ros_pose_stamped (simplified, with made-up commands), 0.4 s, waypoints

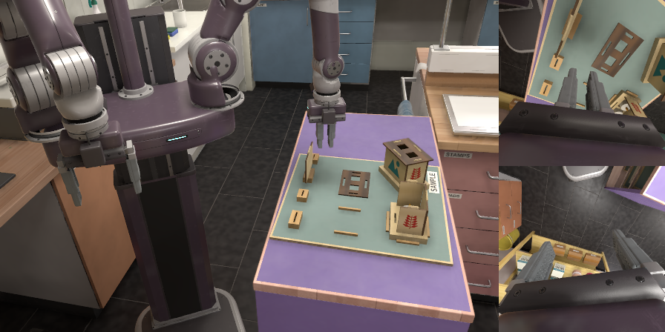R 341 -77 333, 0 0 -100, 0 100 0, 94. L 71 474 167, 1 0 -100, 26 97 0, 19. Base. Camera 1014 25 773, -81 20 -55, 28 96 -7
right_pose: {position: {x: 0.3407, y: -0.0766, z: 0.3334}, orientation: {x: 0.000, y: -1.000, z: 0.001, w: 0.001}}
right_gripper: {position: 0.0940}
left_pose: {position: {x: 0.0715, y: 0.4738, z: 0.1666}, orientation: {x: 0.130, y: 0.991, z: -0.001, w: 0.004}}
left_gripper: {position: 0.0190}
base: {forward: 0.0000, left: 0.0000, turn_left: 0.000}

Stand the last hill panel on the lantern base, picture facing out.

right_pose: {position: {x: 0.3407, y: -0.0766, z: 0.3334}, orientation: {x: 0.000, y: -1.000, z: 0.000, w: 0.000}}
left_pose: {position: {x: 0.0085, y: 0.4503, z: 0.1426}, orientation: {x: 0.275, y: 0.961, z: -0.004, w: 0.000}}
base: {forward: -0.0002, left: 0.0001, turn_left: -0.001}
